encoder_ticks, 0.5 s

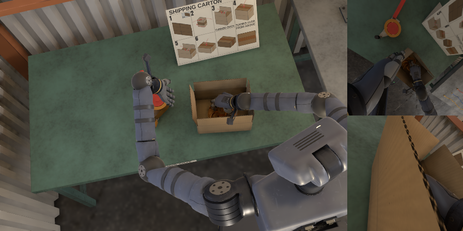R joints 52 6 -92 60 39 -33 31, 551 78 46, 0 0 -100, 73 68 0, 58, tips 15 10 125, 24 83 126, 6 83 125, -10 41 63, -21 39 58. L joints 46 38 -25 79 79 -100 96, 577 223 338, -13 -92 -38, -24 -34 91, 30, tips 55 -104 74, 27 -144 97, 4 -153 102, -18 -144 97, -40 -123 85. Torso joints 854. Base. Camera -93 280 1674, 39 1 -92, -26 -96 -12
2640,2119,1005,2726,2490,1672,2400,58,15,10,125,24,83,126,6,83,125,-10,41,63,-21,39,58,2575,2479,1763,2948,2943,916,3145,30,55,-104,74,27,-144,97,4,-153,102,-18,-144,97,-40,-123,85,854,0,0,2048

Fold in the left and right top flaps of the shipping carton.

2652,2135,1013,2770,2487,1642,2410,57,15,11,125,24,83,126,6,82,125,-10,40,66,-21,39,59,2575,2479,1763,2948,2943,916,3145,30,55,-104,74,27,-144,96,5,-153,102,-18,-145,97,-40,-122,85,854,0,0,2048
